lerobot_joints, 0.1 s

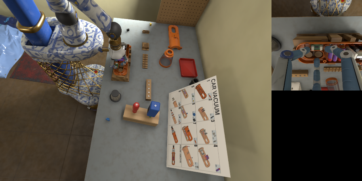R joints 86 24 61 129 -31 39 -61, 363 -180 864, 6 0 -100, 52 86 3, 40, tips 0 -29 146, 29 17 146, -17 10 144. Torso joints 470. Base. Camera 433 -708 1582, 6 44 -90, 100 4 8
{"j1.pos": 85.5, "j2.pos": 24.3, "j3.pos": 61.2, "j4.pos": 129.2, "j5.pos": -31.4, "j6.pos": 39.5, "j7.pos": -61.4, "grip.pos": 28, "thumb_x.pos": 0.0, "thumb_y.pos": -29.5, "thumb_z.pos": 146.1, "index_x.pos": 29.1, "index_y.pos": 17.0, "index_z.pos": 146.5, "middle_x.pos": -17.4, "middle_y.pos": 10.4, "middle_z.pos": 143.7, "t1.pos": 469.9, "forward.pos": 0.0, "left.pos": 0.0, "turn_left.pos": 0.0}

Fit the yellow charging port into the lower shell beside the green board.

{"j1.pos": 88.0, "j2.pos": 22.7, "j3.pos": 63.8, "j4.pos": 128.4, "j5.pos": -28.7, "j6.pos": 41.5, "j7.pos": -63.7, "grip.pos": 29, "thumb_x.pos": 0.0, "thumb_y.pos": -30.1, "thumb_z.pos": 146.2, "index_x.pos": 26.1, "index_y.pos": 15.0, "index_z.pos": 146.5, "middle_x.pos": -23.4, "middle_y.pos": 13.4, "middle_z.pos": 145.7, "t1.pos": 469.9, "forward.pos": 0.0, "left.pos": 0.2, "turn_left.pos": 0.0}
